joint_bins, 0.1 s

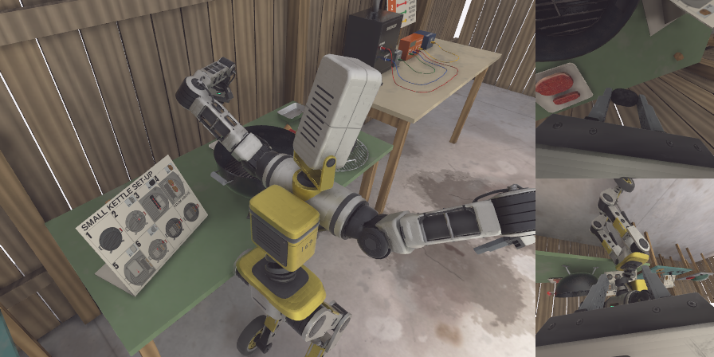R joints -12 135 -17 92 -15 103 34, 272 -390 1057, -47 54 -69, -75 -66 0, 59. L joints 25 130 -41 89 -74 93 40, 172 651 1067, -31 24 -92, -85 36 38, 44. Torso joints 360. Base. Camera -544 -425 1773, 54 55 -64, 71 -70 0

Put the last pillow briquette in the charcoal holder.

128 128 128 128 128 128 128 136 128 127 132 132 126 127 120 80 128 128 128 128
